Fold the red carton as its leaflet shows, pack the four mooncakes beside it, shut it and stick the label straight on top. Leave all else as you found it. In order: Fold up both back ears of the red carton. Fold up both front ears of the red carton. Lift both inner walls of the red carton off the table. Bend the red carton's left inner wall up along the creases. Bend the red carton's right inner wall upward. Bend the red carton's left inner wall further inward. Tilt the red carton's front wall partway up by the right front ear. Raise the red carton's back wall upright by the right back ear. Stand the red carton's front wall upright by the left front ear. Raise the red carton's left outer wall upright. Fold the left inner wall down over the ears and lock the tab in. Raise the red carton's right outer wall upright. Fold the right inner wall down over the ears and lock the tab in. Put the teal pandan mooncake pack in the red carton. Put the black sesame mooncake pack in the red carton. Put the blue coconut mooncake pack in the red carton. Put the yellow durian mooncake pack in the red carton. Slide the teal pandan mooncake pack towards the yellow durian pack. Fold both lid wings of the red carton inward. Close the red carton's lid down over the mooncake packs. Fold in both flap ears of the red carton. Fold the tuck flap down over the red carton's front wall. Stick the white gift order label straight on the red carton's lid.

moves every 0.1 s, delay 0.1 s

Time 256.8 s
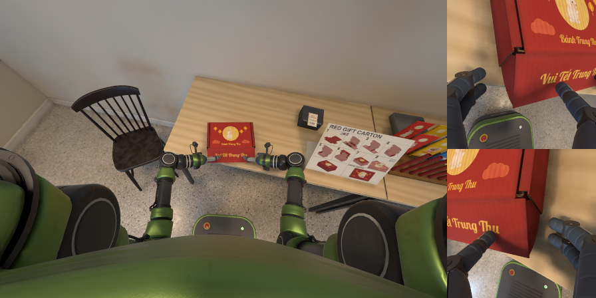C564 R538711342462577551593531521070t500457645i512544647m488544647e554655237 L480707342542576549591464478104t500561647i512441647m488440647e446654234

R488496494501507489500t500501500 L519467516488493511500t500509499i500489499
R486496495501507489500 L523468522485491512500
R485496496501508490500t500498501 L526471525484491513500t500501500
R485496495501510490500t500497501 L528476527483492513500
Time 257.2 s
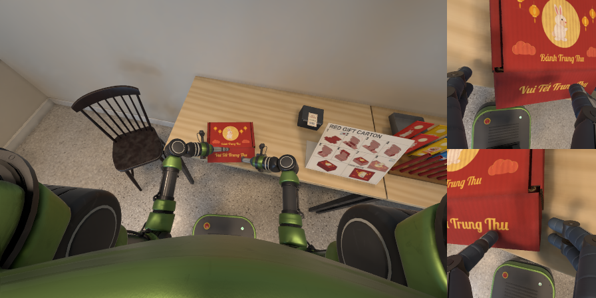C564 R534709340477581554597519513067t500459645i512544647m488544647e553655229 L487697348528587540596474490126t500575645i512426646m488426646e444655240

R485497494501513491500t500497501 L531485530483494513500
R485498493501515492500t500496500 L533493533483496512500
R484498492500517493500 L535501535482499511500
R484498491500518493500t500497500 L535505536482501510500
